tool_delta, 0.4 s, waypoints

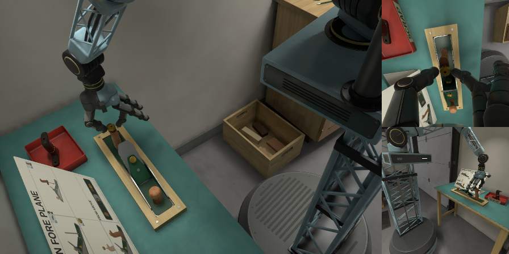R -333 769 712, -1 100 1, 91 0 41, 29, tips 0 -27 176, 30 113 166, 0 25 178, -30 116 165. Base. Camera 923, -6 75 66, 100 8 0

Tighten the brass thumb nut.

R502500500500500407501t500500500i500512491m500499500r500508493 B500500500
